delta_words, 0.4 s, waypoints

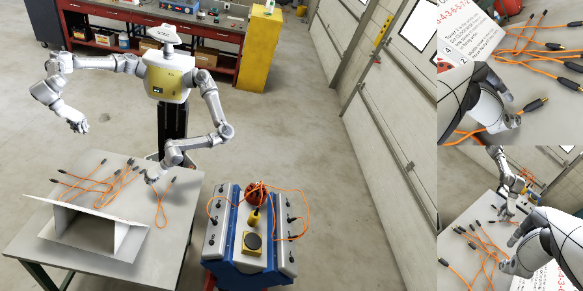R -547 857 956, -2 100 4, 99 3 -16, 15, tips 15 29 135, 16 72 136, 7 47 81, -11 43 72. L -210 1147 929, -8 99 15, 84 -1 54, 15, tips 15 -29 135, 16 -72 136, 7 -47 80, -11 -44 71. Base. Camera 1200, 10 66 74, 99 -14 0

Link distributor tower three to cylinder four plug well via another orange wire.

R right 0 close 1t500500500i500500500m500501500r500500500 L left 19 down 33 away 25 tipaway 0 close 1i500499500m500500500r500500500 B500500500
